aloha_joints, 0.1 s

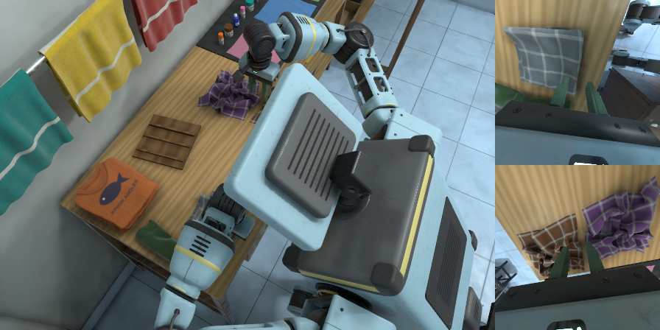R joints 140 58 -80 102 101 -109 -37, 510 -325 909, 0 0 -100, 99 -10 0, 31. L joints 141 35 -84 126 104 -94 -4, 401 107 861, 5 -1 -100, -99 11 -5, 33. Torso joints 230. Base. Camera 217 372 1811, 21 -43 -88, -91 -41 -2
[2.461, 0.604, -1.464, 2.201, 1.820, -1.638, -0.065, 0.30, 2.439, 1.004, -1.391, 1.785, 1.769, -1.897, -0.643, 0.28, 0.230, 0.000, 0.000, 0.000]

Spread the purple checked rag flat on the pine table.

[2.493, 0.573, -1.471, 2.097, 1.865, -1.662, -0.132, 0.31, 2.438, 1.005, -1.391, 1.786, 1.769, -1.896, -0.643, 0.28, 0.230, 0.000, 0.000, 0.000]
